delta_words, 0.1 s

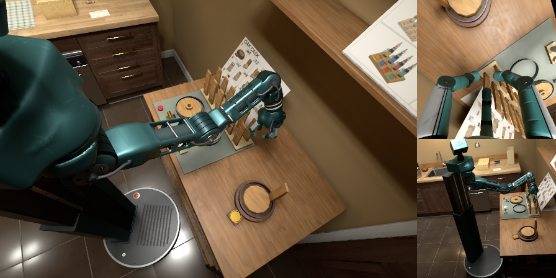R 296 682 431, -3 100 -3, -76 -1 65, 31, tips 0 -24 153, 21 12 153, -21 12 152. Base. Camera 925, 10 86 49, 99 -12 0

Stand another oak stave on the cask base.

R left 26 down 14 away 49 tipaway 1 ccw 4 tipright 1 open 1t500499500i499500500m501499500 B500500500
